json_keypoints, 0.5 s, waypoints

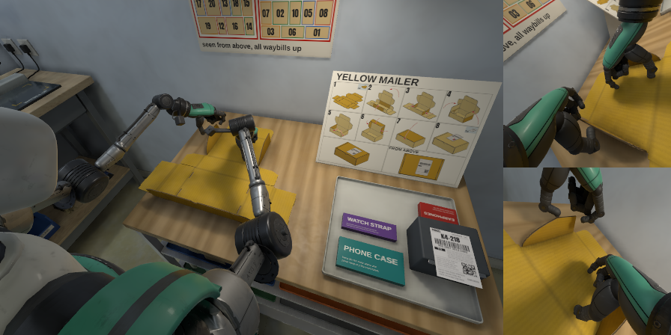R 674 -26 796, -1 1 -100, 93 36 0, 47, tips 14 5 123, 15 91 124, 6 43 74, -10 40 66, -22 39 59. L 716 110 842, 18 -12 -97, -71 67 -22, 25, tips 18 -20 106, 16 -76 107, 6 -44 74, -10 -40 66, -21 -39 59. Base. Camera 102 -326 1392, 61 30 -73, 35 -93 -9
{"right": {"points": [674.9, -26.6, 915.6, 642.9, -37.7, 795.6, 705.5, -13.5, 795.5], "thumb": [13.6, 5.0, 123.2], "index": [15.5, 90.9, 123.7], "middle": [6.4, 43.3, 74.0], "ring": [-10.1, 40.1, 66.0], "little": [-21.7, 39.0, 59.5]}, "left": {"points": [693.7, 125.4, 958.7, 699.9, 125.5, 836.7, 731.9, 95.4, 846.7], "thumb": [18.4, -19.7, 105.6], "index": [16.1, -76.1, 107.5], "middle": [6.1, -43.5, 74.3], "ring": [-9.7, -40.2, 65.7], "little": [-21.4, -39.2, 59.5]}, "base": [0.0, 0.0, 0.000]}

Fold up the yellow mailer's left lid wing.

{"right": {"points": [676.3, -28.8, 895.4, 650.5, -38.0, 775.7, 699.3, -18.9, 775.2], "thumb": [12.1, 7.0, 123.9], "index": [16.3, 87.5, 124.5], "middle": [6.4, 43.3, 74.1], "ring": [-10.1, 39.9, 66.5], "little": [-21.3, 39.0, 59.5]}, "left": {"points": [709.2, 96.5, 941.1, 709.3, 85.4, 820.4, 731.8, 60.7, 827.5], "thumb": [16.2, -28.9, 104.3], "index": [17.4, -64.9, 104.2], "middle": [6.7, -43.4, 70.6], "ring": [-9.7, -40.0, 63.5], "little": [-20.9, -39.1, 56.9]}}
